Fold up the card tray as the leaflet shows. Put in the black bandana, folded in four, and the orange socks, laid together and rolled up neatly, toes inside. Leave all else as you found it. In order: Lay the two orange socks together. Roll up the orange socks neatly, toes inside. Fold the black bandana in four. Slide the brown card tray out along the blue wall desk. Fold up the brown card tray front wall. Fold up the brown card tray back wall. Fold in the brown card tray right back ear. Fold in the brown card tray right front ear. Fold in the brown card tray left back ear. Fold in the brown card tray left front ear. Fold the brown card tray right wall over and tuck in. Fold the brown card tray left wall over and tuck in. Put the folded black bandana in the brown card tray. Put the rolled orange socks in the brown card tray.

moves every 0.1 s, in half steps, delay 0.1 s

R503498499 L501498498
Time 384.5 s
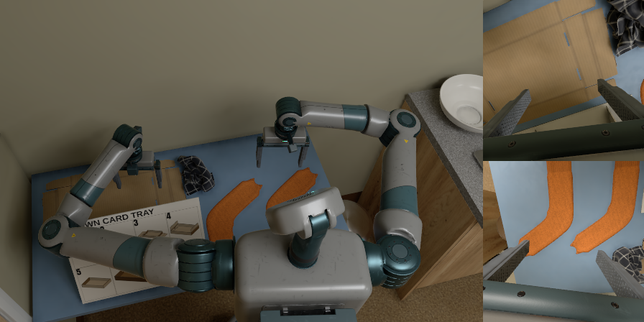C554 R542826483500600500400500496128e626770478 L423853476500600500600500504128e386802401

R501494498 L501494498
R502484496e497488501 L501484498e503490503
R502470496e498474499 L503468499e503474503
R503454497e500458500 L503454497e503458503
R503444497e500448500 L503442497e502448505
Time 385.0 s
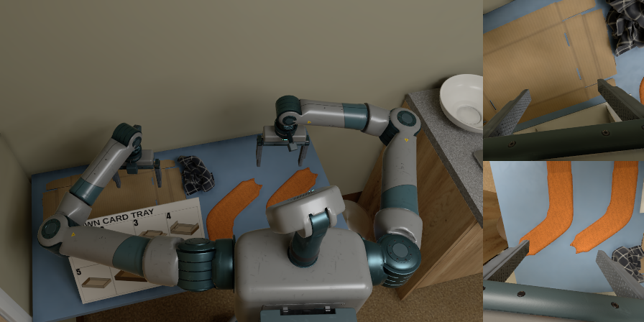C554 R542824483500600500400500496128e626768478 L423851476500600500600500504128e386800401

R503432497e497440501 L503430497e501444507
R501434498e497442501 L501432498e501446507
R501442498e497448501 L501442498e502452505
R503450499e497452501 L501448498e503454503
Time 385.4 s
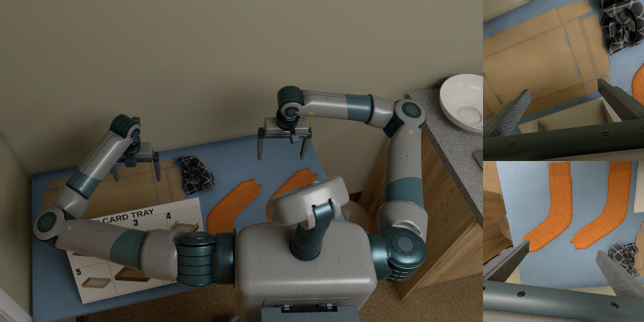C554 R542813483500600500400500496128e626758478 L423840476500600500600500504128e386790401

R503450499e498452499 L503448497e503452503
R503448499e500450500 L503446497e503450503
R503444497e498448499 L503444497e503450503
R503444497e498446499 L501444498e502448505
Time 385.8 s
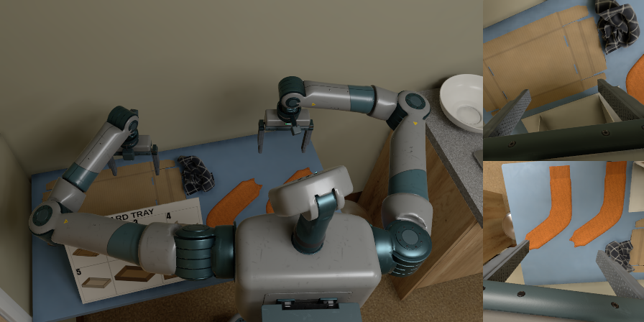C554 R542805483500600500400500496128e626749478 L423831476500600500600500504128e386782401

R502444496e497450501 L501444498e502450505
R501450498e497452501 L503448499e502452505
R501448498e497454501 L503448497e503454503
R503454497e500454500 L503452497e503454503
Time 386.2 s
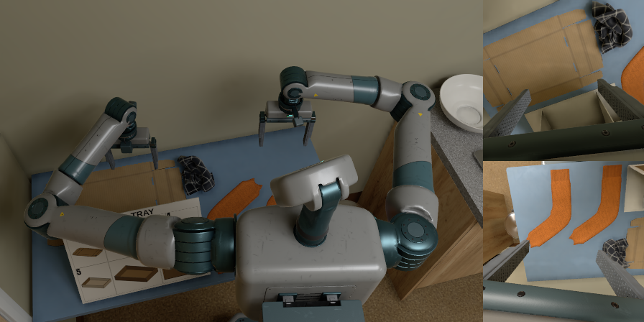C554 R542795483500600500400500496128e626740478 L423822476500600500600500504128e386773401

R503462497e500460500 L502462496e504458502
R503478497
L501490498
L503496499
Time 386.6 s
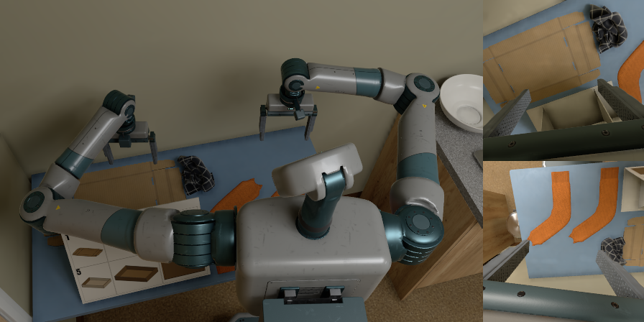C554 R542789483500600500400500496128e626732478 L423816475500600500600500504128e386765401

hold
hold
hold
hold
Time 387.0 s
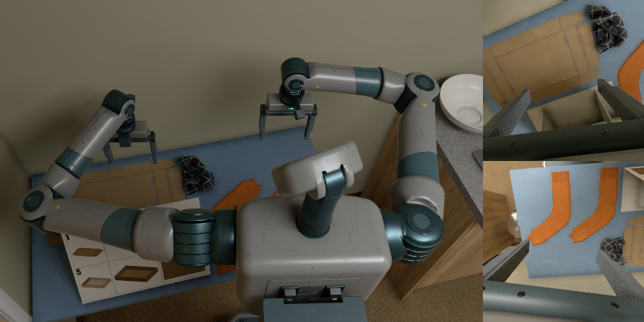C554 R542789483500600500400500496128e626732478 L423816476500600500600500504128e386765401

B500494504
B499481513
B498466524
B497453532
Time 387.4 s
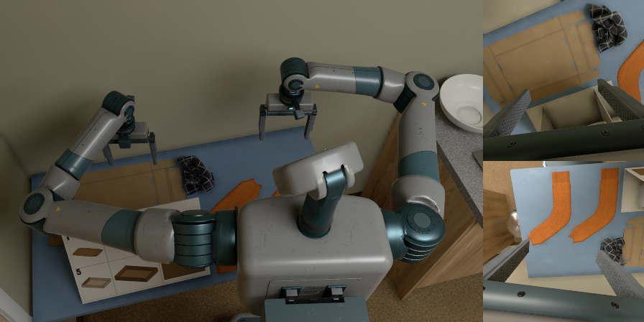C554 R542789483501600500400501494128e627732479 L423816474501600500600499506128e389765398

B497444537
B497441539
B498443539
B498450535
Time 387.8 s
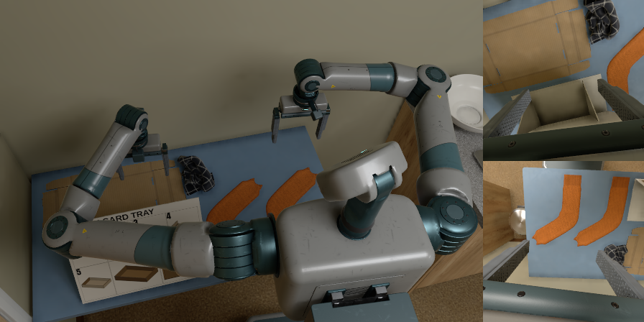C554 R553789483500600500401500484128e637732487 L436815461500600500599500516128e407765382

B498461528
B499475517
B500489507
hold
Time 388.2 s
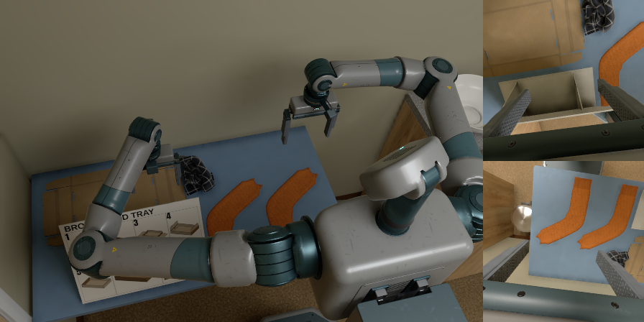C554 R559789483500600500403500476128e641732495 L444815452500600500597500524128e422765371

hold
hold
hold
hold
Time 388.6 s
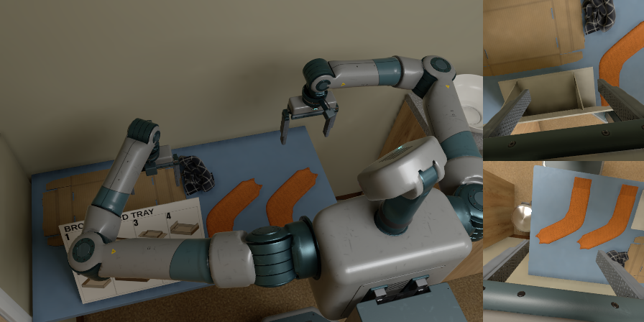C554 R557789483501600500403500475128e641732495 L443816451501600500597499525128e422765370

hold
hold
hold
hold
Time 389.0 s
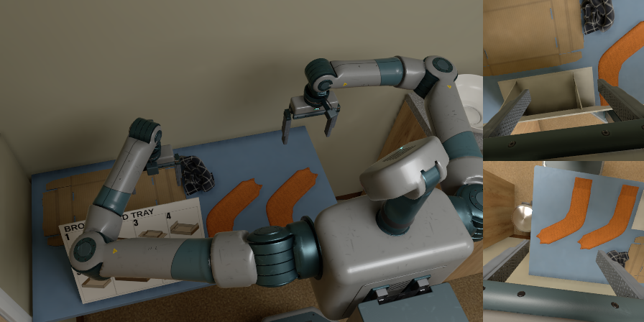C554 R559789483500600500403500475128e642732495 L444815452500600500597500524128e423765371

hold
hold
hold
E490501
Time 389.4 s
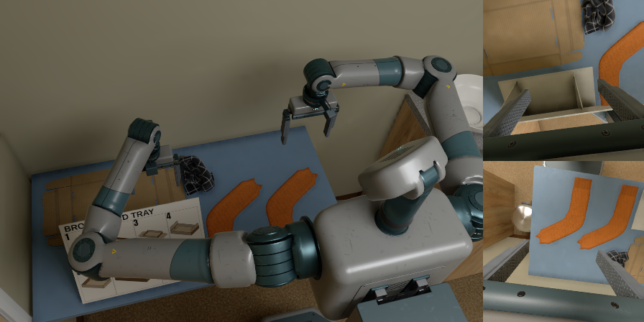C554 R558789483500600500403500475128e642732495 L443816451500600500597500524128e423765371

E468502
E444504
E433505
E444504
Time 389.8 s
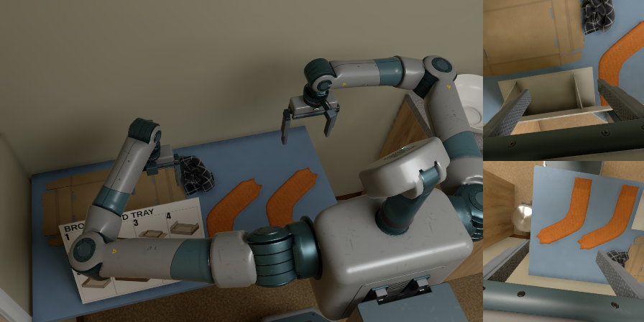C554 R558789483500600500403500475128e642732495 L443816451500600500597500524128e423765371

hold
hold
hold
hold
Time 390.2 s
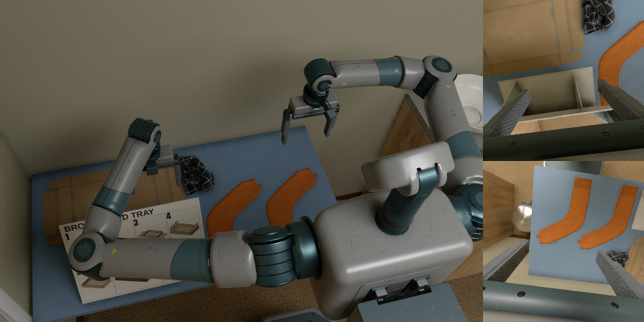C554 R558789483500600500403500475128e642732495 L443816451500600500597500524128e423765371

hold
hold
R503500499500502500460 L504496499500500500460
R500506500500506500460 L515494501500504500460
R499516502500514500460 L528490505500506500460e502498520
